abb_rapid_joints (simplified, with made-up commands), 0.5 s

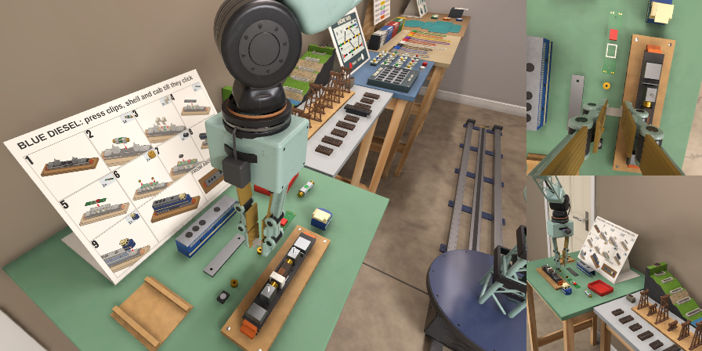R joints 43 61 69 0 52 -44, 739 -667 88, -1 2 -100, 0 100 2, 24. Torso joints 248. Camera 1024 -483 505, -66 -42 -62, -54 84 1
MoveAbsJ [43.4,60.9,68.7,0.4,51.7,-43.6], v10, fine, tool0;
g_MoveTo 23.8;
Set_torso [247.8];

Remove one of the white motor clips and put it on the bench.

MoveAbsJ [44.2,64.2,66.7,0.1,49.1,-44.2], v100, fine, tool0;
g_MoveTo 15.7;
